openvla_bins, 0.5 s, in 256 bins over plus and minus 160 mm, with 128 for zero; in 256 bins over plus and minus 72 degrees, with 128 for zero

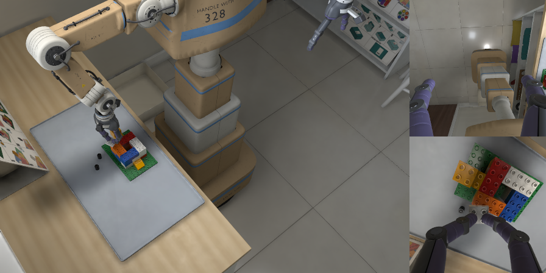R -339 8 1563, -6 55 84, 90 39 -19, 6, tips 0 -9 146, 0 13 148. L 374 -306 1321, -6 54 84, -78 50 -38, 126, tips 0 75 146, 0 -74 147. Base. Camera 1458, 6 -54 -84

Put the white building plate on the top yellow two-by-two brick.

133 85 143 126 148 158 0 128 128 128 128 128 128 128 128 128 128 128 128 255 128 128 128 128 128 128 128 128 128
